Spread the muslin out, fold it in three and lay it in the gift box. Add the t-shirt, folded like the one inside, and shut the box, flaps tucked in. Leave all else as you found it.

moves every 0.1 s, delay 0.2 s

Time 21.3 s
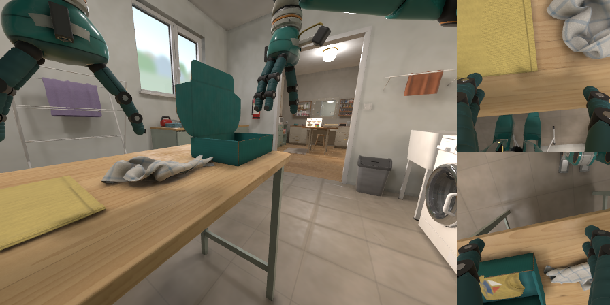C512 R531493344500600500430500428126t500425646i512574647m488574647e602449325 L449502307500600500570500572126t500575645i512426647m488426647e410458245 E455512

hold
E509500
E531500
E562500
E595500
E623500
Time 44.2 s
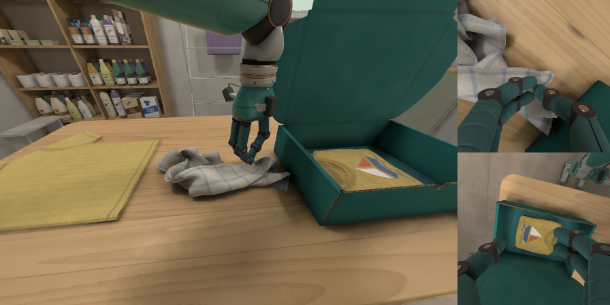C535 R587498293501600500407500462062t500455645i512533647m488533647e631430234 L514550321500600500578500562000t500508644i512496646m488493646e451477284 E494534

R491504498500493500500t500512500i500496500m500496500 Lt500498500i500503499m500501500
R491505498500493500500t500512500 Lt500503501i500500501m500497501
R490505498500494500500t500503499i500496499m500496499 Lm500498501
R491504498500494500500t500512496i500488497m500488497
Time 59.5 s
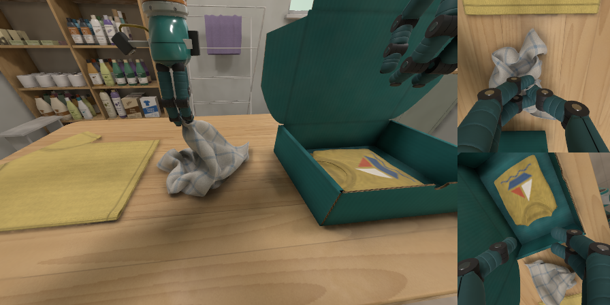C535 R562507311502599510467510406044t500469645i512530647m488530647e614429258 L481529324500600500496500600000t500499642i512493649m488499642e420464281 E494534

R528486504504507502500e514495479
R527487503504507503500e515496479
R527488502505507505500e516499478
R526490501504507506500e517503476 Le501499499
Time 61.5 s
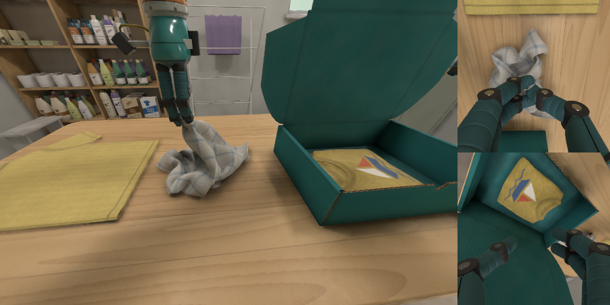C535 R584507312464591519434489426044t500469645i512530647m488530647e642458235 L481529324500600500496500600000t500499642i512493649m488499642e420464281 E494534

R468508501496493501500e490515528
R466509500496493500500e488512529
R465506499496492498500e486508530
R466505499497491497500e484505530
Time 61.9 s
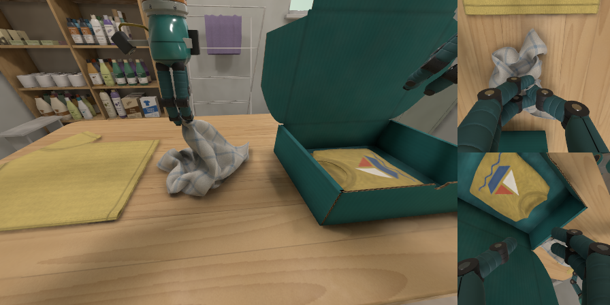C535 R570512312461591509441482421044t500469645i512530647m488530647e639466247 L481528324500600500496500600000t500499642i512493649m488499642e420464281 E494534

R468503498498491496500e482502530
R469502497498491495500e481499529
R471501496499492494500e480496528
R473499497500492494500e480494525
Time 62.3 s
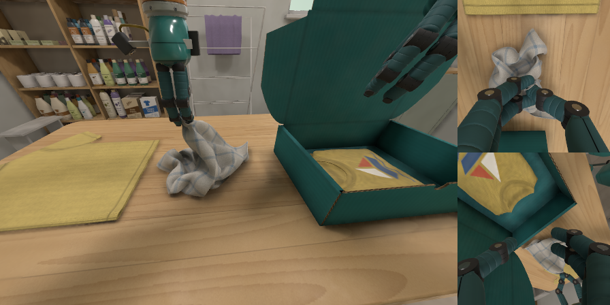C535 R556514311465594500451481415044t500469645i512530647m488530647e632469260 L481529324500600500496500600000t500499642i512493649m488499642e420464281 E494534

R476500496500492493500e479492524
R478499496500492492500e479490522
R481499496501493492500e480489520
R483497497502494493500e481488517
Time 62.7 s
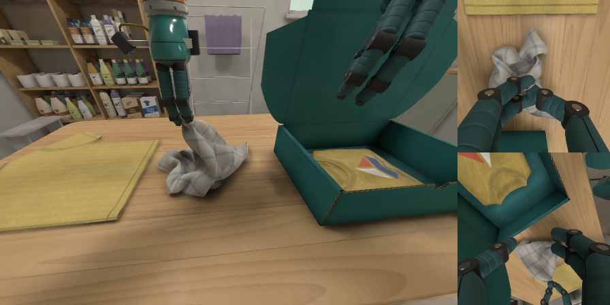C535 R545514309475597495460485409044t500469645i512530647m488530647e623466271 L481528324500600500496500600000t500499642i512493649m488499642e420464281 E494534

R486498497502494493500e482488515
R488497497502495493500e482487513
R490498498502496493500e483489511
R491497499502496494500e485489509
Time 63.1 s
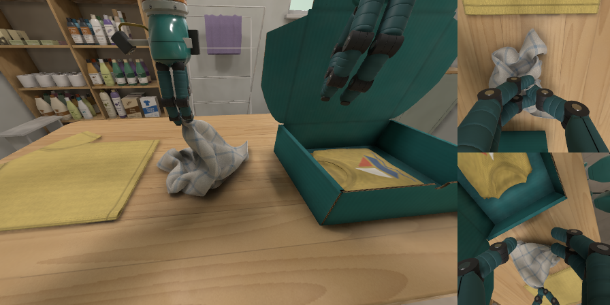C535 R538513308486599496468492406044t500469645i512530647m488530647e615461279 L481528324500600500496500600000t500499642i512493649m488499642e420464281 E494534

R493498499502496494500e487490508
R495498499502497495500e489492506
R496498499502498496500e491493505
R497498499501499497500e493494503
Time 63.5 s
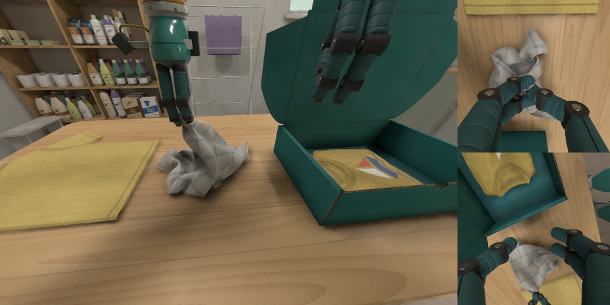C535 R535513307496600498473497404044t500469645i512530647m488530647e608456283 L481529324500600500496500600000t500499642i512493649m488499642e420464281 E494534

R498500499500499498500e495497503
hold
hold
hold
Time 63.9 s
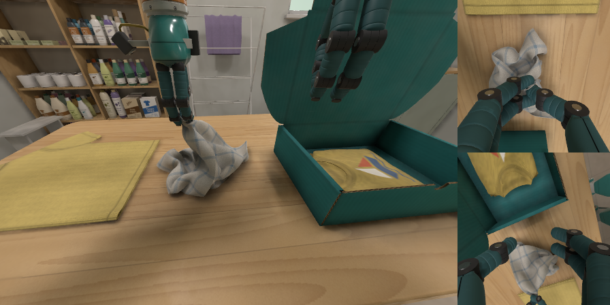C535 R534512307500600500475500403044t500469645i512530647m488530647e605454285 L481529324500600500496500600000t500499642i512493649m488499642e420464281 E494534

hold
hold
hold
R497502501500499500500 L498500499
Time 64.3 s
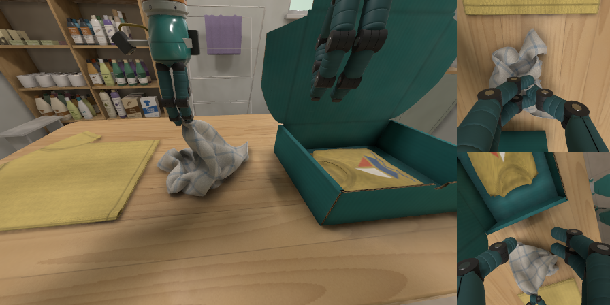C535 R534512307500600500475500403044t500469645i512530647m488530647e605454285 L481528324500600500496500600000t500499642i512493649m488499642e420464281 E494534

R493503502 L496500497
R490506503500498500500 L494500495
R489507504501497499500 L493499494499499500500
R489508504501497499500 L492499495
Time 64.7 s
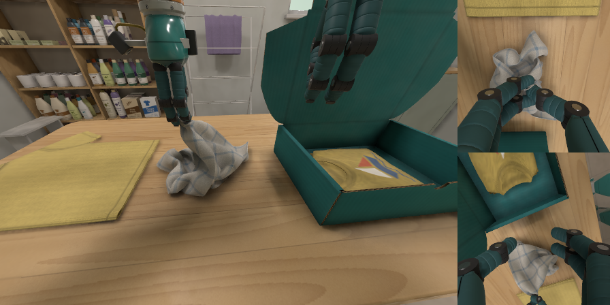C535 R532513308500600500476500403044t500469645i512530647m488530647e604454286 L479528324500600500496500600000t500499642i512493649m488499642e419464281 E494534

R488509504500497500500 L492499494
R489510504 L493500494500499500500
R490510505500498500500 L493500495
R490510505501497500500 L493500494500499500500
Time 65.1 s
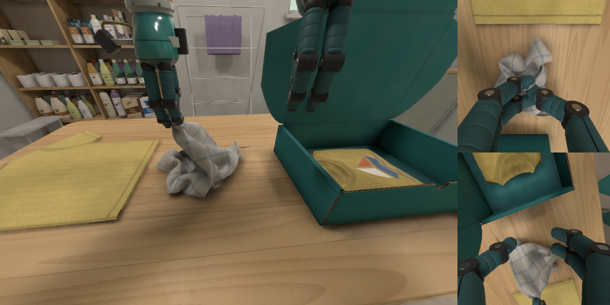C535 R527517309500600500481500402044t500469645i512530647m488530647e599456288 L476528321500600500495500600000t500499642i512493649m488499642e415463279 E494534

R490511505500497500500 L492499494
R491511505500497500500 L493499494500499500500
R492512504500497500500 L494500494
R493512504500497500500 L493500494499499500500
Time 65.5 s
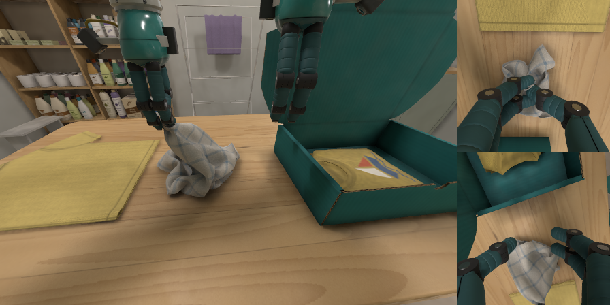C535 R523521311500600500484500401044t500469645i512530647m488530647e594459291 L473528319500600500494500600000t500499642i512493649m488499642e411463278 E494534

R493512505 L494500494499498500500
R493512505501498500500 L494500494
R493513504500497500500 L494500495
R494513504500497500500 L495500495500499500500
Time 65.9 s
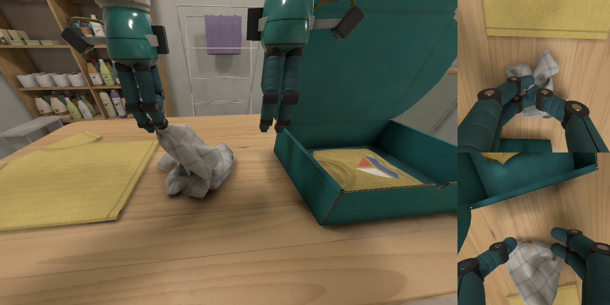C535 R519526313501600500488500401044t500469645i512530647m488530647e591462292 L470528316500600499492501600000t500499642i512493649m488499642e408463276 E494534

R495513504 L495500495
R497509504500499500500 L496500496500499500500
R498505502500499500500 L498500498
R499503501
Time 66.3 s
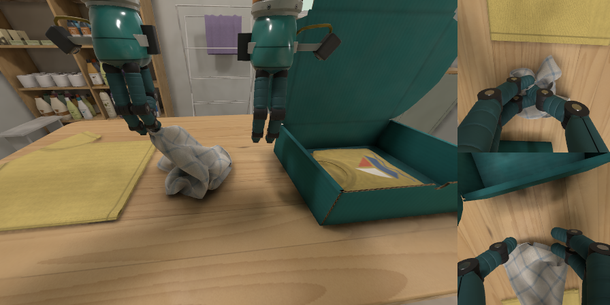C535 R517532315501600500492500400044t500469645i512530647m488530647e588465294 L468528314500600500491500600000t500499642i512493649m488499642e405462274 E494534

hold
R500500500
hold
R499500500
R496500503500501500500
R492500505500503500500
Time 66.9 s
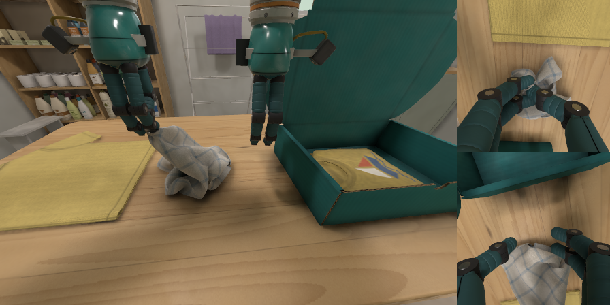C535 R516533315501600500492500400044t500469645i512530647m488530647e587466294 L468528313500600499490501600000t500499642i512493649m488499642e405462274 E494534

R487500508500505500500
R484501511500507500500
R484502512501508500500
R484502512501508501500
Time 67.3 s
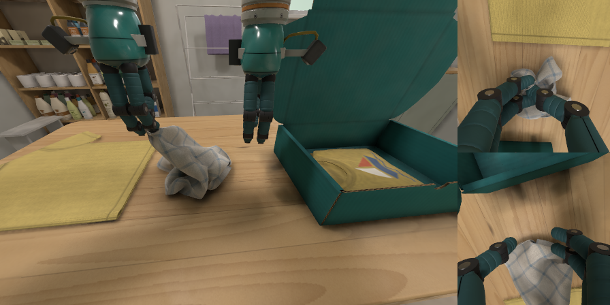C535 R513533318501600500488500401044t500469645i512530647m488530647e583467295 L468528313500600499490501600000t500499642i512493649m488499642e405462274 E494534

R484503513500508501500
R485503514500508500500
R486504514500508500500
R486504514501509500500
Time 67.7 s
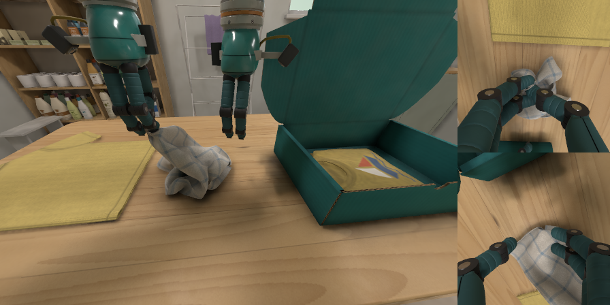C535 R506534323500600500476500403044t500469645i512530647m488530647e575468296 L468528313500600500490500600000t500499642i512493649m488499642e405462274 E494534

R487505514501509499500
R488507515501509499500
R489509515501509498500
R490509514501509497500
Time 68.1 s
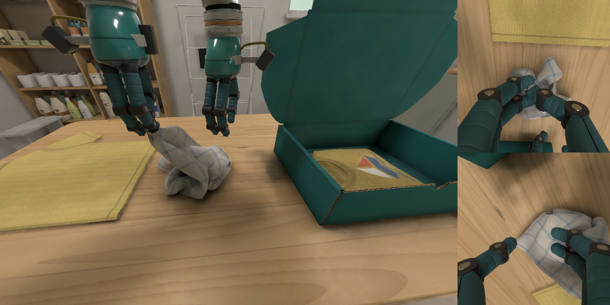C535 R501536329501600500465501406044t500469645i512530647m488530647e566469297 L468528313500600499490501600000t500499642i512493649m488499642e405462274 E494534

R492507510501507498500
R495505506501504499500
R498502503 L500500499
hold
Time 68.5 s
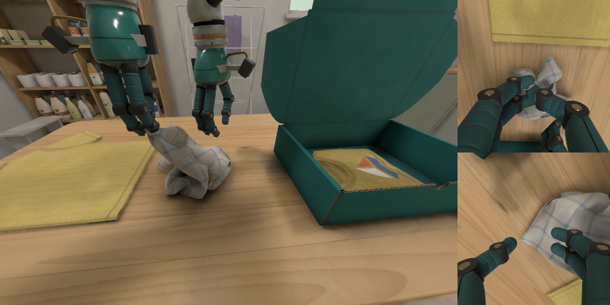C535 R496540335505600501452503412044t500469645i512530647m488530647e557471297 L468528313500600499490501600000t500499642i512493649m488499642e405462274 E494534

R500500500500500500500
hold
Rt500498500i500502500m500502500
R499502502
R499504503499500501500t500498500
R498506504498500502500
